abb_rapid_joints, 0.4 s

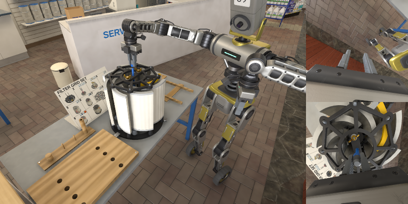R joints 105 44 -89 66 -84 105 2, 533 -329 415, 0 0 -100, -34 94 0, 21. L joints 113 64 -92 124 -71 100 12, 338 242 392, 0 0 -100, -77 -64 0, 39. Torso joints 484. Base. Camera 945 510 887, -42 -65 -63, -83 55 0
T_ROB_R: MoveAbsJ [105.3,44.4,-89.3,65.9,-84.4,104.9,2.2], vmax, fine, tool0;
T_ROB_R: g_MoveTo 20.7;
T_ROB_L: MoveAbsJ [113.1,64.0,-92.0,124.3,-71.0,99.9,11.5], vmax, fine, tool0;
T_ROB_L: g_MoveTo 38.7;
Set_torso [484.3];
Set_base [0.0,0.0,0.0];

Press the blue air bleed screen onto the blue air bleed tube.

T_ROB_R: MoveAbsJ [104.6,43.7,-89.7,65.2,-85.0,104.4,2.1], vmax, fine, tool0;
T_ROB_R: g_MoveTo 0.0;
